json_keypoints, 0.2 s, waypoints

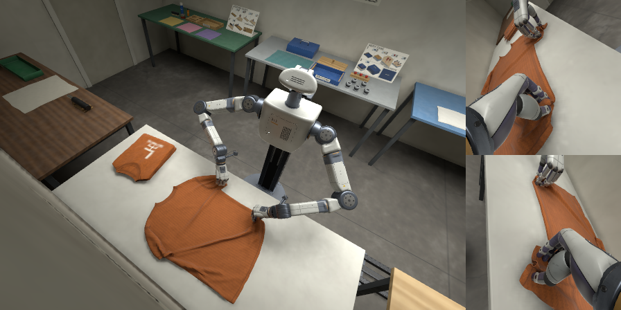R 400 -187 17, 8 -5 -100, 65 76 1, 31, tips 14 6 124, 21 52 126, 4 51 126, -12 52 122, -28 54 110. L 477 111 17, 9 0 -100, -3 100 0, 5, tips 14 -33 125, 21 -54 127, 4 -52 126, -12 -50 122, -28 -52 109. Base. Camera 1016 186 1183, -56 -29 -77, -54 84 7
{"right": {"points": [390.8, -181.6, 136.2, 383.3, -206.6, 16.3, 416.3, -167.7, 17.0], "thumb": [13.8, 5.7, 124.0], "index": [21.2, 52.4, 126.2], "middle": [3.9, 51.0, 125.5], "ring": [-12.3, 51.7, 121.8], "little": [-28.1, 54.0, 109.6]}, "left": {"points": [465.6, 111.4, 136.8, 476.3, 123.8, 17.3, 477.1, 98.8, 17.4], "thumb": [14.3, -33.2, 125.5], "index": [21.2, -53.9, 126.7], "middle": [4.0, -52.4, 126.2], "ring": [-12.4, -50.3, 122.2], "little": [-27.8, -51.9, 109.4]}, "base": [0.0, 0.0, 0.000]}

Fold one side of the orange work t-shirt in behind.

{"right": {"points": [389.4, -182.9, 132.8, 387.4, -202.9, 13.0, 412.4, -173.3, 13.9], "thumb": [14.8, 17.7, 124.0], "index": [21.2, 48.4, 124.2], "middle": [3.9, 49.1, 125.4], "ring": [-12.3, 46.7, 121.8], "little": [-27.1, 49.0, 109.6]}, "left": {"points": [466.1, 111.5, 133.5, 476.2, 122.4, 14.0, 476.9, 102.4, 13.9], "thumb": [15.3, -40.2, 123.5], "index": [21.2, -48.6, 125.2], "middle": [4.0, -50.4, 125.2], "ring": [-12.3, -48.0, 122.0], "little": [-27.8, -48.5, 109.4]}, "base": [-0.1, -0.1, 0.000]}
